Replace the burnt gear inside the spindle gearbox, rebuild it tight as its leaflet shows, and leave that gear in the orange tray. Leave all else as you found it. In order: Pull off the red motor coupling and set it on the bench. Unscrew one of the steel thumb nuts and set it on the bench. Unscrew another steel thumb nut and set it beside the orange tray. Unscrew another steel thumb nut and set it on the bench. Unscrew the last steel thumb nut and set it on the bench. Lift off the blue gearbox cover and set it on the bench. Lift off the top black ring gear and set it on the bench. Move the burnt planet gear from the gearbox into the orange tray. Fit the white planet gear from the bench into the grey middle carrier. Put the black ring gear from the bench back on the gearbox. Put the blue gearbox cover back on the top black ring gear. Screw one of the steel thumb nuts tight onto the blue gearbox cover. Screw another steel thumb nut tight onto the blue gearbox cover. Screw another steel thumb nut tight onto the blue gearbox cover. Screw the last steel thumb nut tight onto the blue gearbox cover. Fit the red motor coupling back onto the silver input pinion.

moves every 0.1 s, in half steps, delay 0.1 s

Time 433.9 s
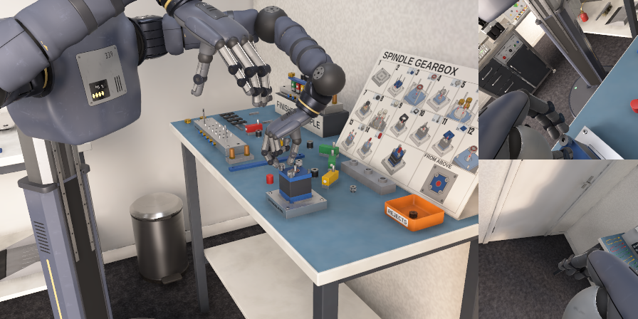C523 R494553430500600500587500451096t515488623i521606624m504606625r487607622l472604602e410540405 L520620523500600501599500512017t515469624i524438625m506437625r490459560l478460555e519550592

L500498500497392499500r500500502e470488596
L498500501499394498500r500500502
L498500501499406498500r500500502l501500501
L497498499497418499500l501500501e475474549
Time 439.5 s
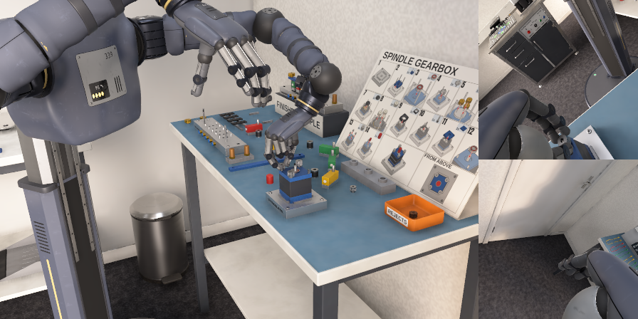C523 R494553430500600500587500451096t515488623i521606624m504606625r487607622l472604602e410540405 L520622523500600499598500519007t518465624i524442626m506444625r490457555l478458551e519552595

L501498497502610499500t493491497e504480412
L500498500503610498500
L501498502502610499500i499507497m501501499e497488444
L502500503502598499500t498493498i499508497m501498501
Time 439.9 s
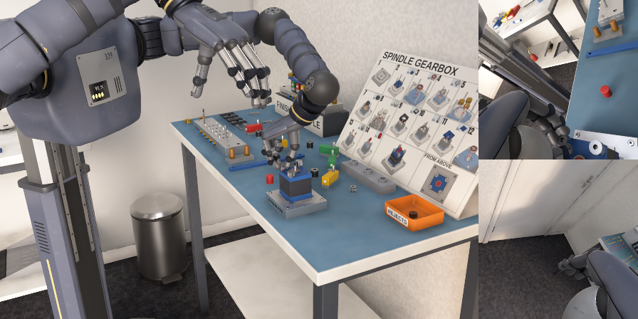C523 R494553430500600500587500451096t515488623i521606624m504606625r487607622l472604602e410540405 L520622523500600500581500441006t514465624i524441626m506446624r490457555l478458551e520550577

L502500503502568499500t500495499m501496502
L501500502500540500500t503495499m500498502e498490485
L503500501t504495499i499505498m500501500
L503500501500504500500t504493498i499506498m500502499
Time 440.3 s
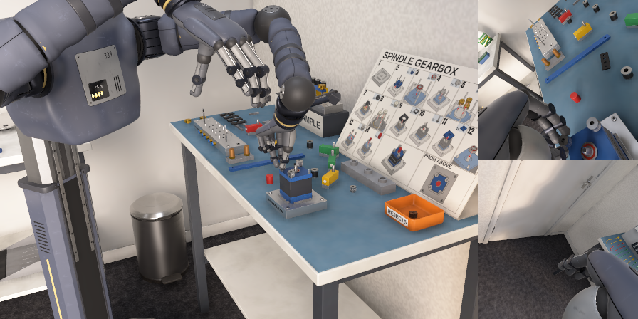C523 R493553430500600500587500451096t515488623i521606624m504606625r487607622l472604602e410540405 L519622523499600500538500407007t511465624i524443625m506444625r490457555l478458551e520547571

Lt504492498
Lt504490497i498507498m500502499
L503500501t503494499i499504499
Lt500499500i500501500m500501500
Lt500501500i500499500m500499500
Lt500503500i500497500m500497500
Lt500504500i500496500m500496500
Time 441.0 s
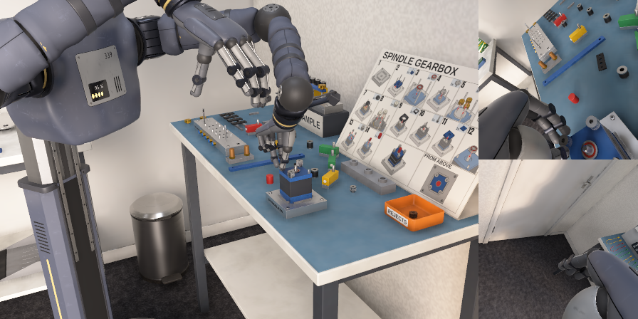C523 R494553430500600500587500451096t515488623i521606624m504606625r487607622l472604602e410540405 L519622523499600500536500407008t511466624i525442626m506444625r490457555l478458551e520547570

Lt501506500i500494500m500491500r500501501l500501501
Lt502504500m500491500r500501502
Lt503502500m500494500r500502506l501502505
Lt502501500i499499500m500498500r500501504l501501503
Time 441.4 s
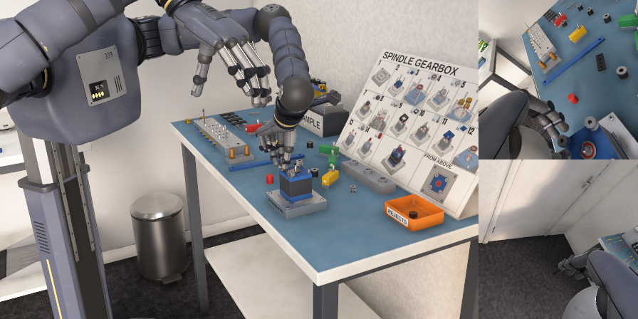C523 R494553430500600500587500451096t515488623i521606624m504606625r487607622l472604602e410540405 L520622523499600500536500407021t512471624i524436626m506435625r490458557l478459552e520547570

Lm500501500r500503504l501501505
Lm500501500r500502503l500501504
L500498500t501500500r500501503
L500492500
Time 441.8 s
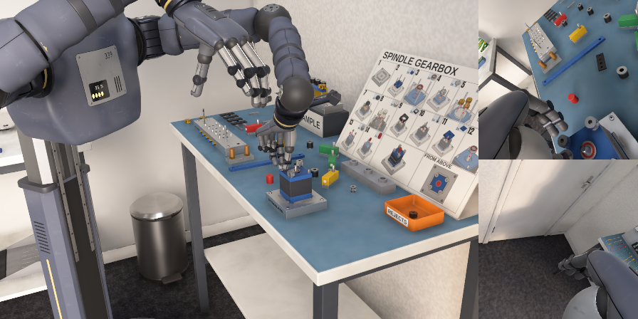C523 R494553430500600500587500451096t515488623i521606624m504606625r487607622l472604602e410540405 L520622523499600500536500407023t514472624i524435626m506434625r490461562l479461557e520547570

L500484500r500500502l501500501
L505478501500488500500r500499502
L522472506500462500500
L543472510500436500500
